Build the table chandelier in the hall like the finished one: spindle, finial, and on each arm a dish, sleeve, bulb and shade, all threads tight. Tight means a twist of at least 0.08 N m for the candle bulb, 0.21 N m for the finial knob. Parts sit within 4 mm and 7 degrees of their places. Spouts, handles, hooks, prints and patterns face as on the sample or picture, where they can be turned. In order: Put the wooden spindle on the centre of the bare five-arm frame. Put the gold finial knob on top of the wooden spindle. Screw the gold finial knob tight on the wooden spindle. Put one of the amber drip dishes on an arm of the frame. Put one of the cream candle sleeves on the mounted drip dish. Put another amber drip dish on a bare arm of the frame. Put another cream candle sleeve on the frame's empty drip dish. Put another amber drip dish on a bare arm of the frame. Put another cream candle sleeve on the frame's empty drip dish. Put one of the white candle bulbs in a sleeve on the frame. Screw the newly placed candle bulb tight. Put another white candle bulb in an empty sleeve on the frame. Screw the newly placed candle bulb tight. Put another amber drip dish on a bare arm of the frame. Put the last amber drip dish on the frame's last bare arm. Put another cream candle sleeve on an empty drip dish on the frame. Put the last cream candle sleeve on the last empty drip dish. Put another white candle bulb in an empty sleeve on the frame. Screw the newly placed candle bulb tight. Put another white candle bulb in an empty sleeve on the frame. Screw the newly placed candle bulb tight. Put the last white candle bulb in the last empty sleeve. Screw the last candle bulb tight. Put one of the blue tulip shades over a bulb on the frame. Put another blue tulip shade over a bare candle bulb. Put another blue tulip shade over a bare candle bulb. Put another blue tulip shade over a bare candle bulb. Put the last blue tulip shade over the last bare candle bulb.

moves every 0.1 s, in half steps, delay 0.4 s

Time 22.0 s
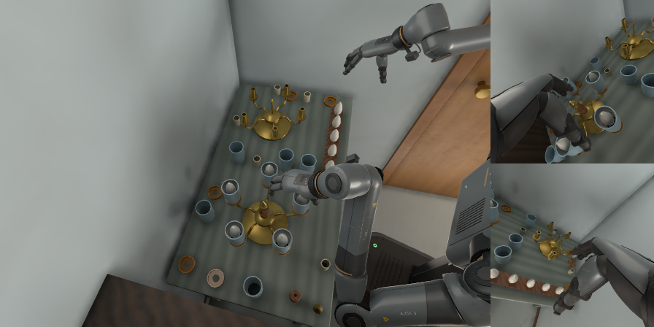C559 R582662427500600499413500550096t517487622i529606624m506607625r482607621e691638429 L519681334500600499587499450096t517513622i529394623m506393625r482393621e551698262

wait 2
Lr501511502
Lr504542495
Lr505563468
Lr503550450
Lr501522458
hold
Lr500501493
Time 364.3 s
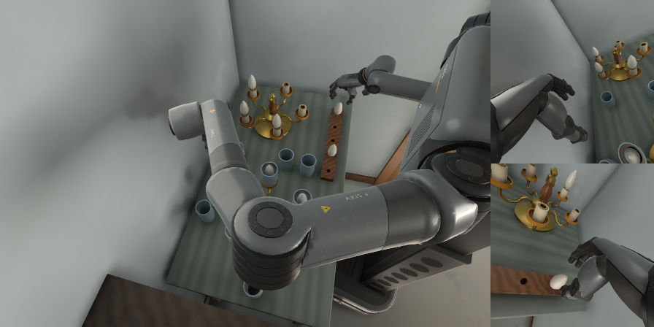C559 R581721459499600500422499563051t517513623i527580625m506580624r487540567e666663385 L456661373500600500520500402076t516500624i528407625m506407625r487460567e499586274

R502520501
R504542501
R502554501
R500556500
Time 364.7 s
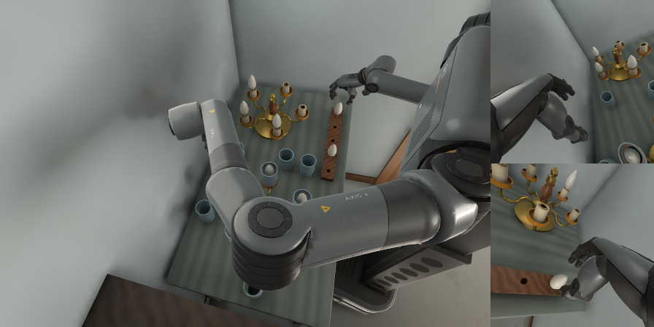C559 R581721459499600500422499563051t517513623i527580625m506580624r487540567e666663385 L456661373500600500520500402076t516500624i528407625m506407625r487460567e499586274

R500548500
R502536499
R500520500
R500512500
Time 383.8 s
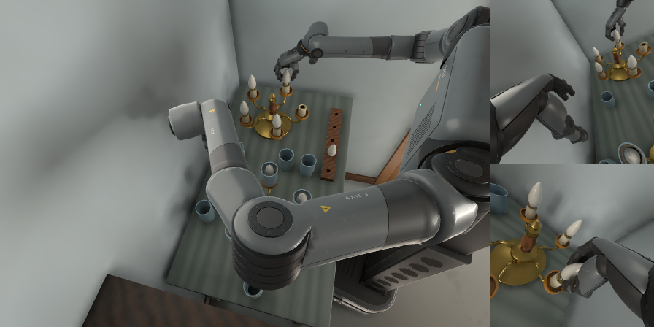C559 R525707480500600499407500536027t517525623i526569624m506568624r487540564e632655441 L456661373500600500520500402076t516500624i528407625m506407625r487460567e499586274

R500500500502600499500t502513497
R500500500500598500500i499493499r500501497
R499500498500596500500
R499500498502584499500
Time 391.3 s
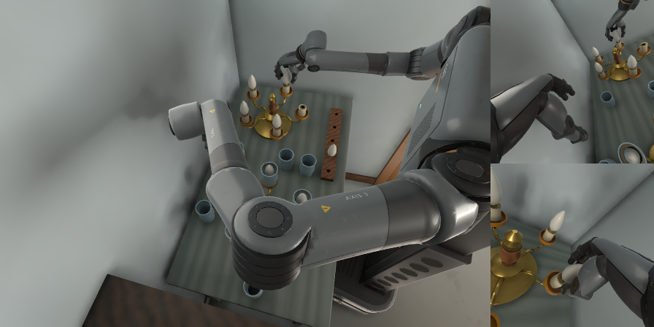C559 R525708479501600500407500536044t516517624i526577625m506577625r487540566e631658438 L456662373500600500520500402076t516500624i528407625m506407625r487460567e499586274

hold
R500498500500498500500
hold
hold
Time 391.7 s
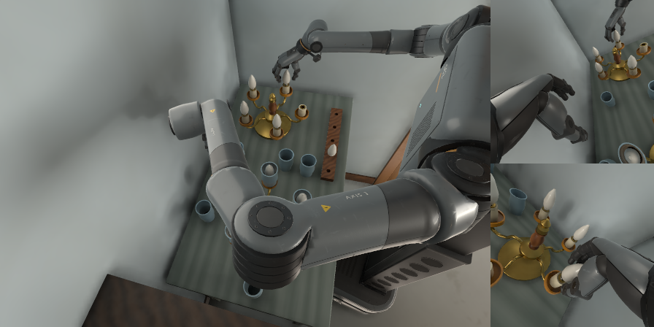C559 R524707479500600500400500499044t516517624i526577625m506577625r487540567e630648447 L456662373500600500520500402076t516500624i528407625m506407625r487460567e499586274

hold
hold
R502502499
hold
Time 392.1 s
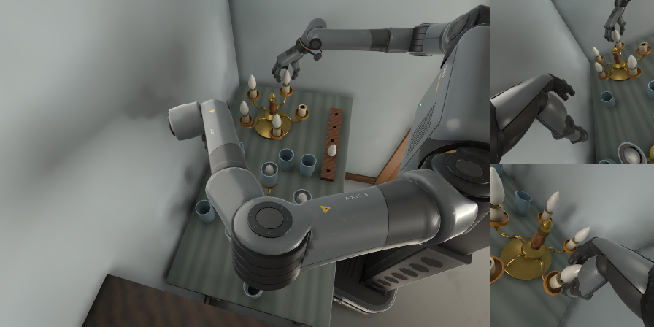C559 R524707479500600500400500498044t516517624i526577625m506577625r487540567e630648447 L456661373500600500520500402076t516500624i528407625m506407625r487460567e499586274

hold
R500500500
hold
hold
R500500500500504500500t501506500i499493500m500494500
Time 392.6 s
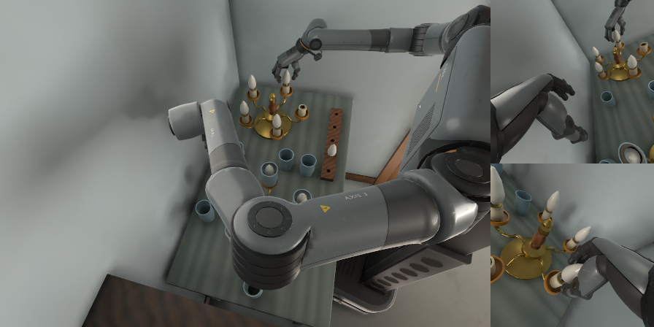C559 R525707479500600500400500498044t516517624i526577625m506577625r487540567e630648447 L456661373500600500520500402076t516500624i528407625m506407625r487460567e499586274

R499500498500508500500t501512500i499488500m500488500
R499500498500508500500t500512500i499488500m500488500
R500498500500510500500t500505499i500497499m500498499
R501500502500530500500t501509497i500497498m500499498r500500498
R500500500500552500500t502514495i500494497m500496497r500500497
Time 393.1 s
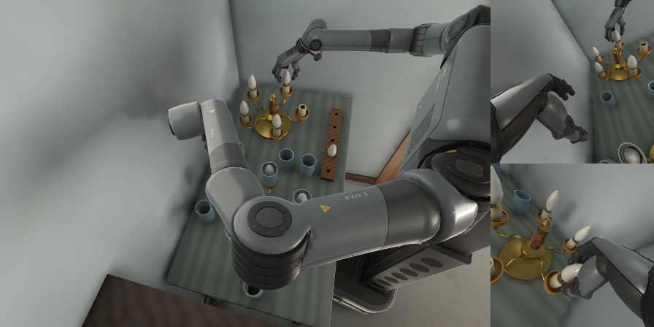C559 R525708479500600500400500502029t517524624i525569625m506569625r487540567e630649447 L456662373500600500520500402076t516500624i528407625m506407625r487460567e499586274

R500500500501574502500t502514496r500500497
R500498500502590501500t502514497i499492499m500495499r500500497
R500498500502598499500i499492499r500500497
R498498501502600499500i499491498r500500497
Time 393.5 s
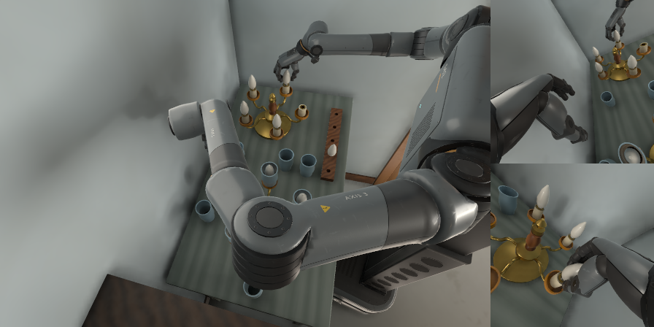C559 R525708479500600499405501531026t517525623i525569624m506568624r487540564e632652444 L456662373500600500520500402076t516500624i528407625m506407625r487460567e499586274

R498498501502598499500m500495498r500500497
R500498500502598499500
R500498500502600499500r500501497e411512466
R500498500502596499500
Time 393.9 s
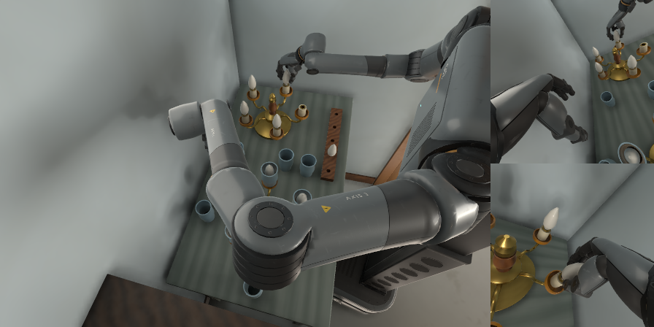C559 R525708479500600499450500587026t517525623i525568625m506567624r487540561e625664430 L456662373500600500520500402076t516500624i528407625m506407625r487460567e499586274

R499498498502582499500
R499498498500562500500m500496499r500501499
R499498498500536500500
hold
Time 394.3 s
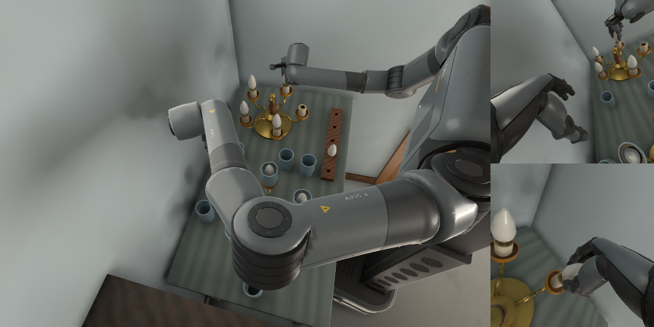C559 R525708479500600500520500598026t517525623i525568625m506567624r487541557e606668422 L456662373500600500520500402076t516500624i528407625m506407625r487460567e499586274

R502498499
hold
hold
hold
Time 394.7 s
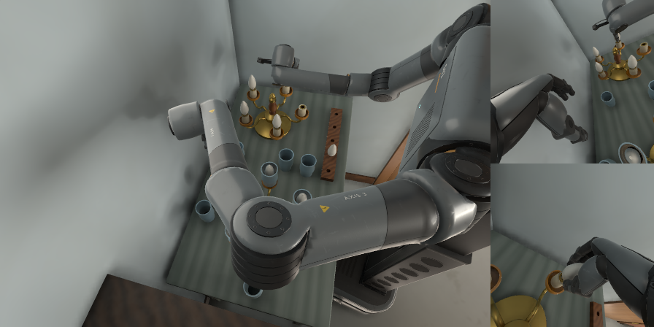C559 R525708479500600500542500591026t516526623i525568625m506568624r487542557e597666419 L456662373500600500520500402076t516500624i528407625m506407625r487460567e499586274

R502496499
hold
R502496499
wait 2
R502496499500498500500t501507498i500496499m500498499
R502496499500494500500t499500500i500499500m500499500
R502496499500490500500t500499500i500501500m500501500
R502496499500484500500t500499500i500502500m500502500
R502496499500468500500t500499500i500502500m500503500
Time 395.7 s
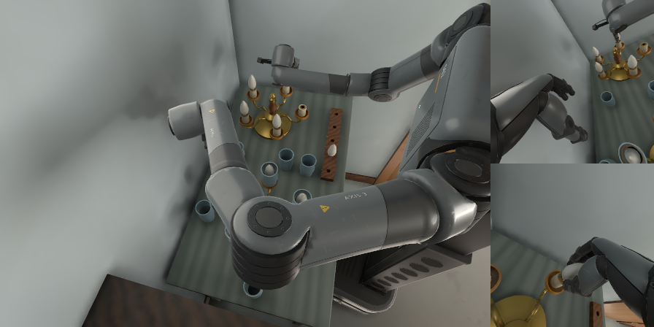C559 R525708479500600500541500591026t517525623i525569625m506568624r487542557e597666419 L456662373500600500520500402076t516500624i528407625m506407625r487460567e499586274

R500498500500448500500t500498500i500502500m500503500e555506517
R502500499500426500500t500493500i501506500m500506500r500499504
R502502501500412500500t500494500r500499505
R502502499498404501500t500496500i500503500m500504500r500499505
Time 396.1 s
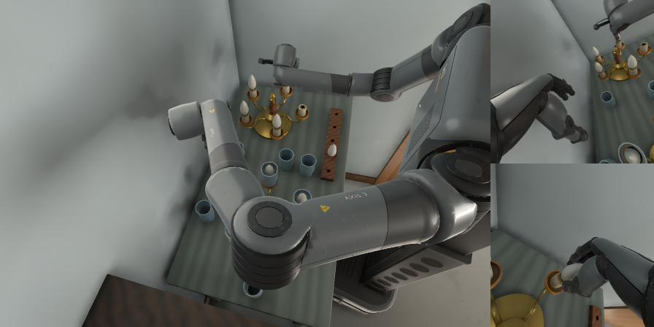C559 R525708479500600500531500595031t517523624i526571625m506569624r487542557e601667420 L456662373500600500520500402076t516500624i528407625m506407625r487460567e499586274

R500500500498402501500r500499506e582476545
R500498500500402500500
R500500500500402500500r500500503
R500500500498404501500
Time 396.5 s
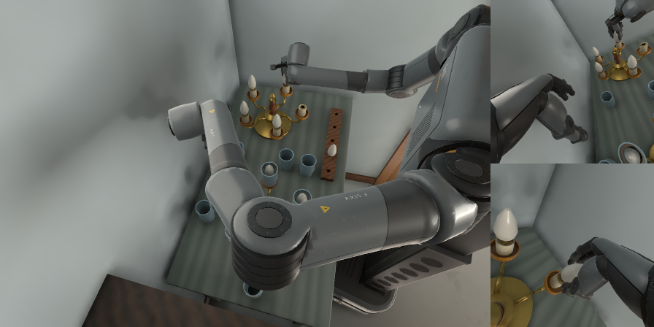C559 R525708479500600500474500597042t516517624i526576625m506575624r487541561e619667426 L456662373500600500520500402076t516500624i528407625m506407625r487460567e499586274

R501498502496406501500r500500501
R499498502498420501500
R499498502499438502500
R498498501498466501500
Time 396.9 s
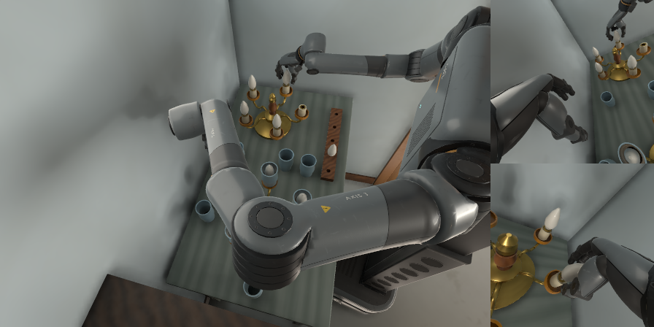C559 R525708479501600501411500545043t516517624i526576625m506576624r487540566e631657439 L456661373500600500520500402076t516500624i528407625m506407625r487460567e499586274

R500498500498490501500
hold
hold
R500498500500500500500
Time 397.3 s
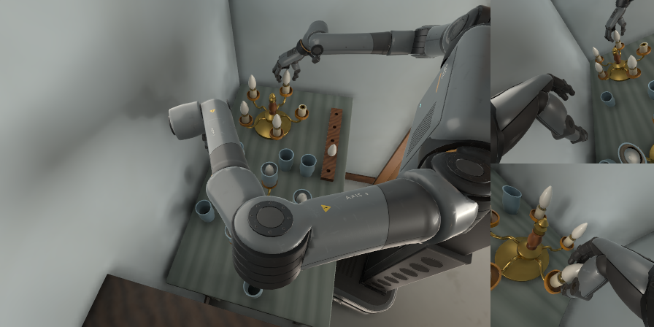C559 R525708479500600501400500501043t516517624i526576625m506576624r487540567e631647448 L456662373500600500520500402076t516500624i528407625m506407625r487460567e499586274

hold
R498500501
R498502501
hold
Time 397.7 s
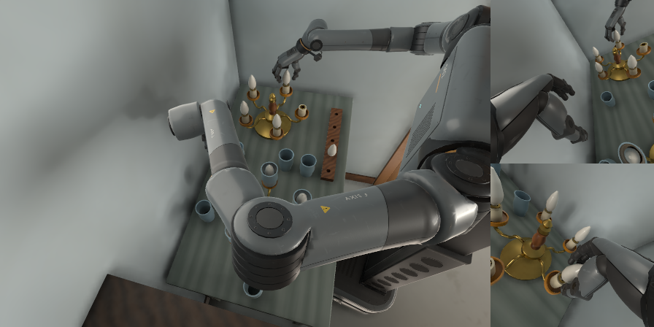C559 R525707479500600500400500500043t516517624i526576625m506576624r487540567e631647448 L456661373500600500520500402076t516500624i528407625m506407625r487460567e499586274

hold
hold
R500500500500504500500t500506500i499494500m500495500
R500500500500506500500t500512500i499488500m500489500
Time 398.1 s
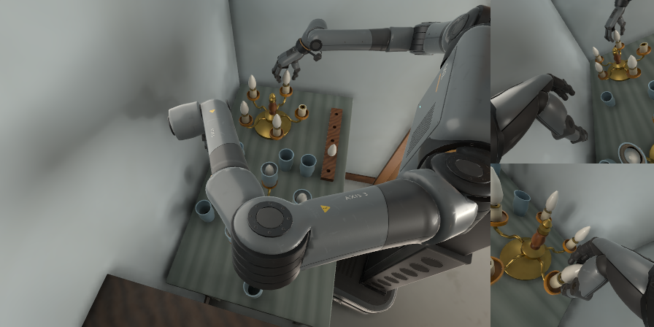C559 R524707479500600500400500500043t516517624i526576625m506576624r487540567e630647448 L456662373500600500520500402076t516500624i528407625m506407625r487460567e499586274

R502500499500508500500t500512500i499488500m500488500
R502500499500512500500t500503500i499493500m500495500
R500500500500530500500t501502499i500496499m500499499
R500500500500550500500t502509498i500494498m500497498r500500498
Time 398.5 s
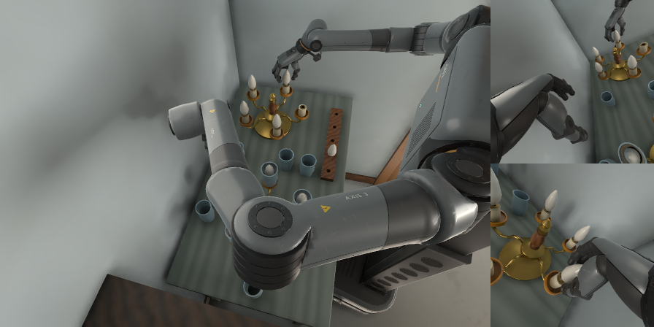C559 R524708479500600500400500503029t516523624i525569625m506569625r487540567e630648448 L456662373500600500520500402076t516500624i528407625m506407625r487460567e499586274

R502500499500572500500t502515497i499492498m500495498r500500497
R501500498500590500500t502516496i499491497m500494498r500500497
R501500498502598499500r500500497
R499500498502600499500i499490497r500500497
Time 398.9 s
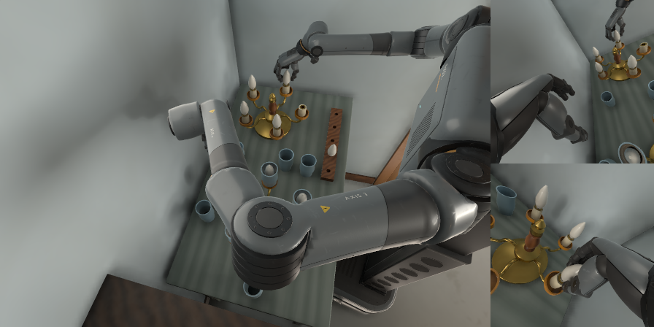C559 R524708479500600500403500525028t516523624i525567625m506567624r487540566e632652444 L456662373500600500520500402076t516500624i528407625m506407625r487460567e499586274

R499500498502600499500r500500497
R499498498502598499500r500500497
R499498498502598499500
R499498498502598499500r500501497
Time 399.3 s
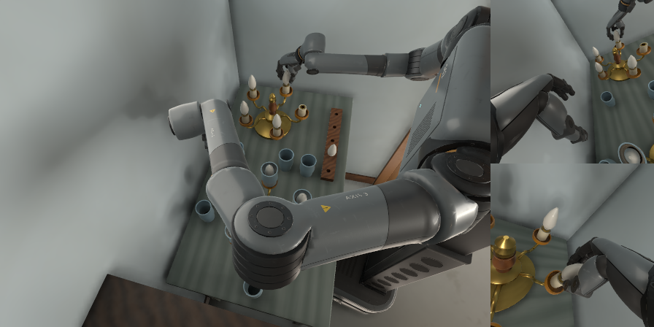C559 R525708479500600499451501587026t516525623i525568625m506567624r487540562e625664431 L456662373500600500520500402076t516500624i528407625m506407625r487460567e499586274

R499498498500582500500
R499498498500562500500
R499498498499536498500r500501499
hold
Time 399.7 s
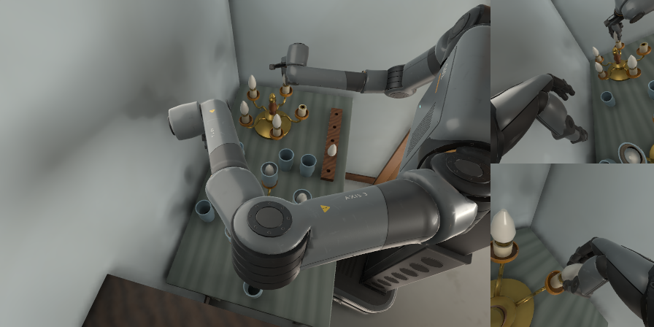C559 R525708479499600500521500598026t516525623i525568625m506567624r487541558e606668422 L456662373500600500520500402076t516500624i528407625m506407625r487460567e499586274

hold
hold
hold
R501498498500496500500t501507499i500495499m500497499
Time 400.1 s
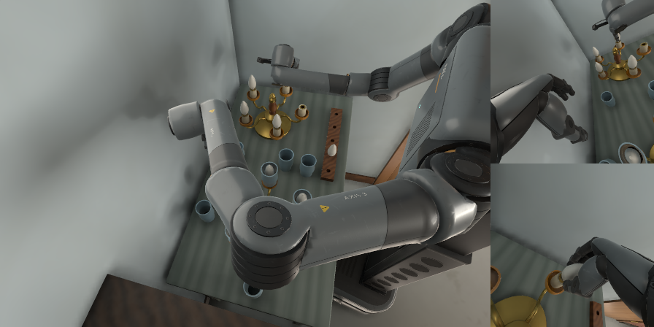C559 R525708479500600500543500590026t516525623i525568625m506567624r487542557e596666419 L456662373500600500520500402076t516500624i528407625m506407625r487460567e499586274

R501498498500494500500t499500500i500499500m500499500
R499498498500490500500t500499500i500501500m500501500
R500498500500484500500t500499500i500501500m500502500e521502508
R502500499500468500500t500498500i500502500m500502500
R500500500500448500500t500497500i500502500m500503500
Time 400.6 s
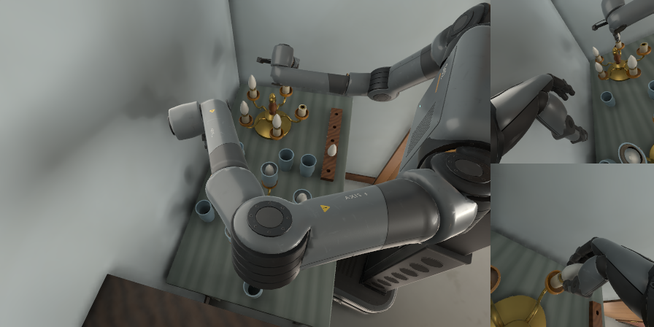C559 R525708479500600500540500592028t516524623i525569625m506567624r487542557e597666420 L456662373500600500520500402076t516500624i528407625m506407625r487460567e499586274

R501500502500428500500t500493500i501508499m500507500r500499504
R502500501500410500500t501495500i501506499r500499505e590500530
R502500499498404501500r500499505
R502498501498404501500r500499506
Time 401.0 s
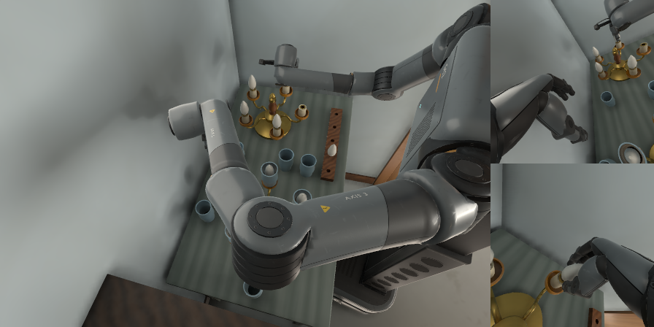C559 R524708479500600500517500599033t516522624i526571625m506570625r487542557e604667422 L456662373500600500520500402076t516500624i528407625m506407625r487460567e499586274

R501498502498402501500i500499500e573464552
R500500500498402501500r500500503
R500500500498404501500
R501498502499406502500r500500501
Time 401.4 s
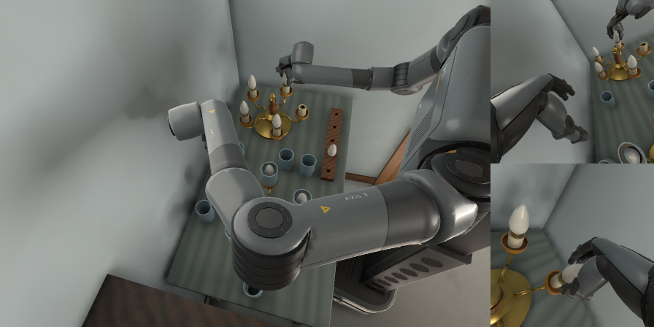C559 R525708479501600500457500590043t517517624i526577624m506576625r487541562e622665429 L456661373500600500520500402076t516500624i528407625m506407625r487460567e499586274

R499496504499420502500
R499496504498440501500
R498498501498466501500
hold
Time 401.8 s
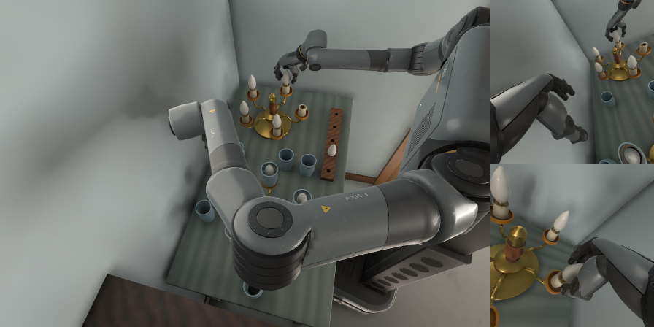C559 R525708479501600500407501538043t517517624i526576624m506577625r487540566e632653443 L456661373500600500520500402076t516500624i528407625m506407625r487460567e499586274

R500498500500498500500
R502498501
hold
hold
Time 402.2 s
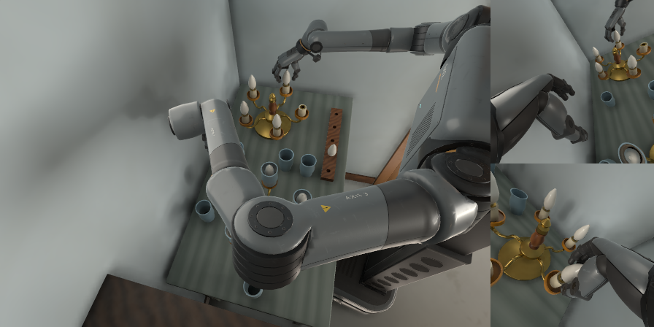C559 R524708479500600500400500501043t517517624i526576624m506577625r487540567e630647448 L456662373500600500520500402076t516500624i528407625m506407625r487460567e499586274

hold
R500500500500504500500t500506500i500495500m500494500
R500500500500508500500t500511500i499490500m500489500
R500500500500508500500t500512500i499489500m500488500
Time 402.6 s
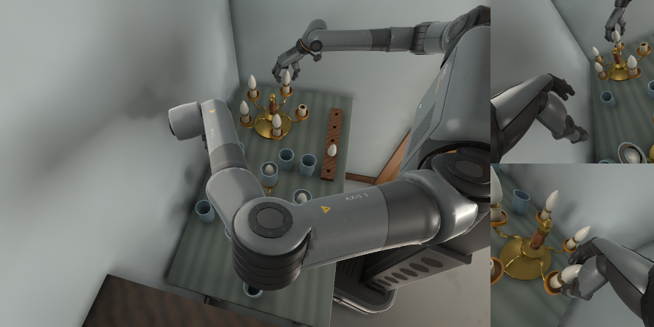C559 R524708479500600500400500500043t517517624i526576624m506577625r487540567e630647448 L456661373500600500520500402076t516500624i528407625m506407625r487460567e499586274

R500500500500510500500t500501500i500501500m500499500
R500500500500530500500t501505498i500500499m500501498r500500498
R500500500500552500500t501511497i500497499m500498498r500500497
R499500498500574500500t501513497i500495499m500496498r500500497
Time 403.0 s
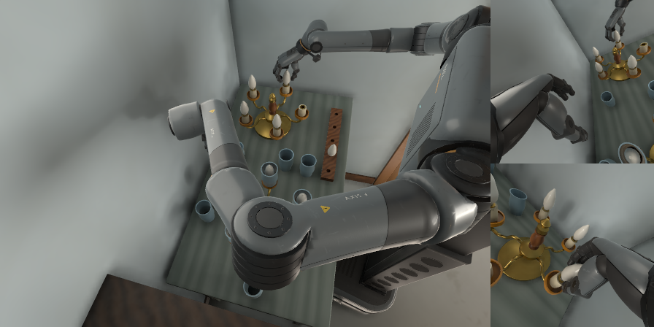C559 R525708479500600500400500505028t517524624i525569625m506568625r487540567e631648448 L456662373500600500520500402076t516500624i528407625m506407625r487460567e499586274

R499500496501590502500t501513497i499493499m500494499r500500497
R498500499502598501500r500500497
R498500499502600499500i499492498m500494498r500500497
R498500499502600499500t502513497m500494498r500500497
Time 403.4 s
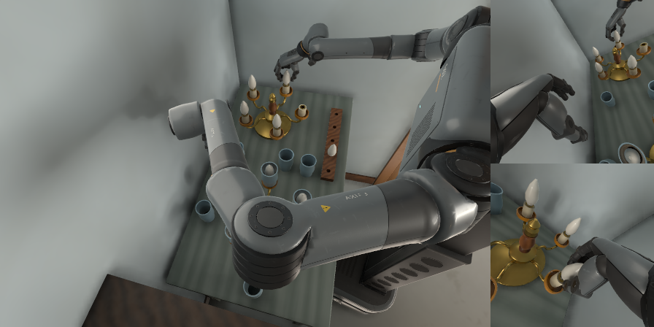C559 R525708480501600499408501540027t516525623i526570624m506568624r487540564e632654442 L456661373500600500520500402076t516500624i528407625m506407625r487460567e499586274

R498500499502600499500r500500497
R498498499502600499500
R498498499502596499500
R498498499502582499500t503513497r500501499e415488481
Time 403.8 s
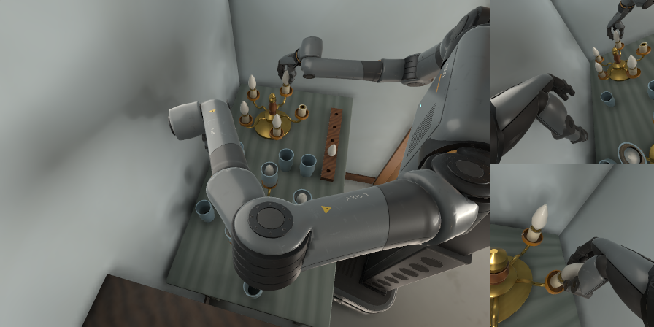C559 R525708479500600499460500592026t516525623i526569624m506567624r487540560e621666428 L456661373500600500520500402076t516500624i528407625m506407625r487460567e499586274

R498498499502564499500
R499498498500536500500
Rr500501499
hold
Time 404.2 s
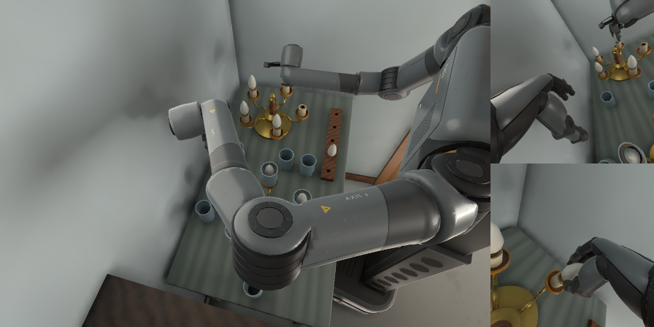C559 R525708479500600500528500596026t516525623i526569624m506567624r487540558e602667421 L456661373500600500520500402076t516500624i528407625m506407625r487460567e499586274

hold
R498498501500498500500t501507499i500496500m500497500
R498498501500494500500t499500500i500499500m500499500
R500498500500490500500t500499500i500501500m500501500
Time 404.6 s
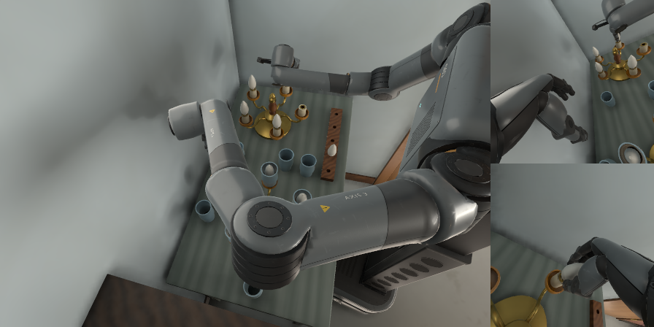C559 R525708479500600500543500590026t517525623i526569624m506567624r487542557e597666420 L456662373500600500520500402076t516500624i528407625m506407625r487460567e499586274

R500500500500484500500t500499500i500502500m500502500
R500500500500468500500t500498500i500502500m500502500
R500500500500448500500t500498500i500503500m500503500
R502500501500426500500t500494500i500505500m500507500r500499504
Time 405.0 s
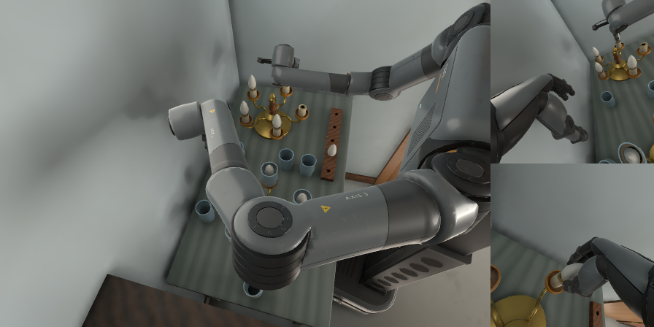C559 R525708479500600500538500593030t516523623i526571625m506568624r487542557e598666421 L456662373500600500520500402076t516500624i528407625m506407625r487460567e499586274

R502500501500410500500r500499505e589498533
R502500501500404500500r500499505
R502500501500404500500r500499506
R500500500498404501500
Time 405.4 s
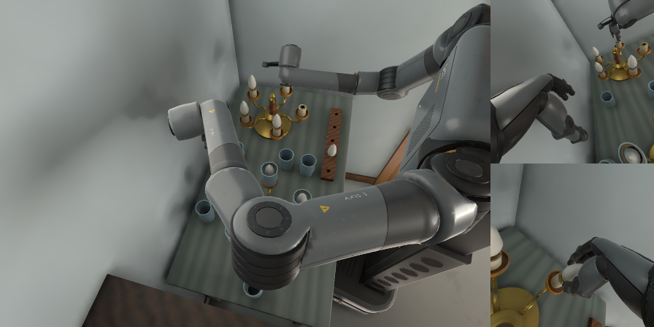C559 R524708479500600500493500600039t516520623i526575625m506574625r487541559e609668423 L456662373500600500520500402076t516500624i528407625m506407625r487460567e499586274

R500500500498402501500r500500503e560450562
R500500500498404501500
R501498502498406501500
R499496504498420501500
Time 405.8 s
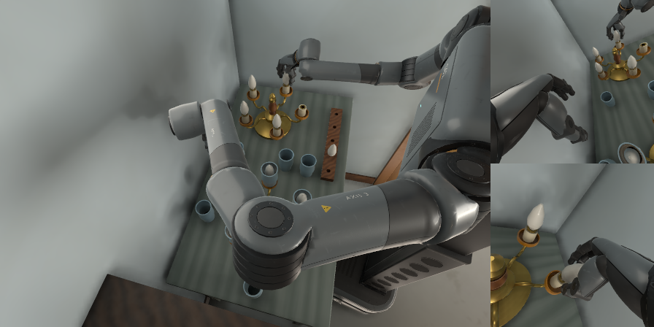C559 R525708479500600500435500576043t516517623i526576625m506576625r487540565e626663432 L456661373500600500520500402076t516500624i528407625m506407625r487460567e499586274

R499498504498438501500
R500498500498466501500
hold
hold
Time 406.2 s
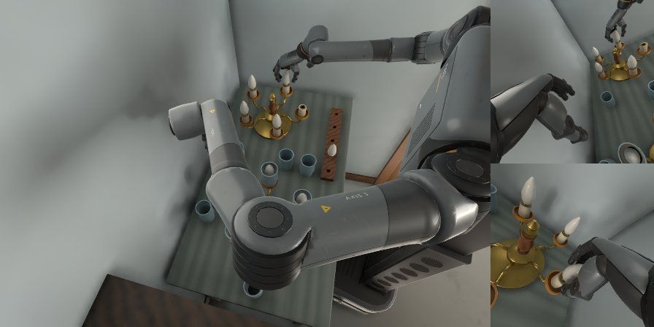C559 R525708479500600501401500511043t516517623i526576625m506577625r487540566e632649446 L456661373500600500520500402076t516500624i528407625m506407625r487460567e499586274

hold
hold
hold
hold
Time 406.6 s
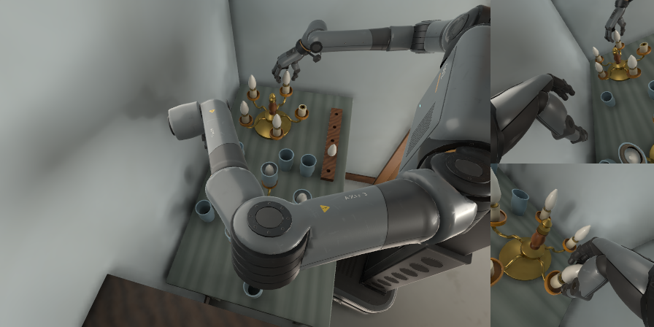C559 R524708479500600500400500502043t516517623i526576625m506577625r487540566e631646449 L456662373500600500520500402076t516500624i528407625m506407625r487460567e499586274

R501502502
hold
hold
hold
R500500500500502500500t501506500i499494500m500494500
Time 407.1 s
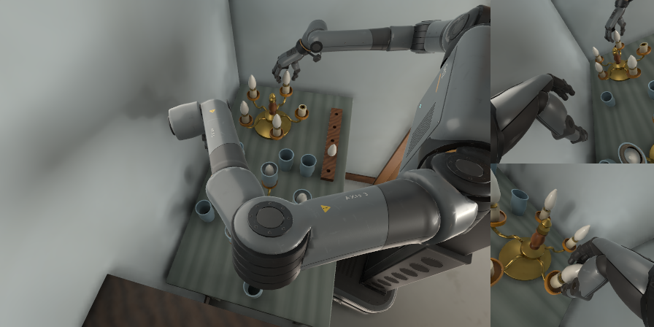C559 R524708479500600500400500502043t516517623i526576625m506577625r487540566e631646449 L456662373500600500520500402076t516500624i528407625m506407625r487460567e499586274

R500500500500506500500t501511500i499489500m500489500
R499500498500508500500t500512500i499488500m500488500
R499498498500512500500t500501500i500499500m500499500
R500500500500530500500t501506499i500499499m500501499r500500499
R500500500500550500500t502512497i500496498m500498498r500500497
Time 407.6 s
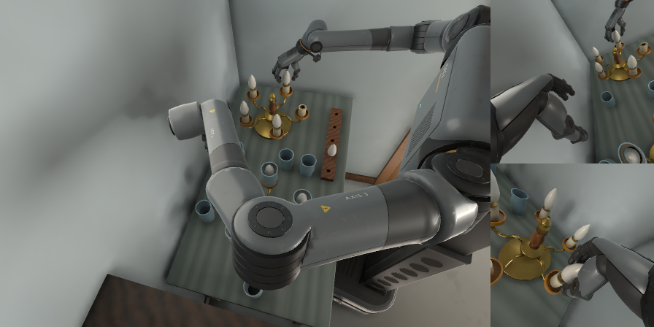C559 R525708480500600500400500504032t517522623i526571625m506571625r487540566e631647448 L456662373500600500520500402076t516500624i528407625m506407625r487460567e499586274

R499500498502574499500t502513497i500495498m500496498
R499500498502590501500t502514496i499492498m500493498r500500497e481568435
R500498500502598501500r500500497
R498498501502600499500t502513497i499491499r500500497
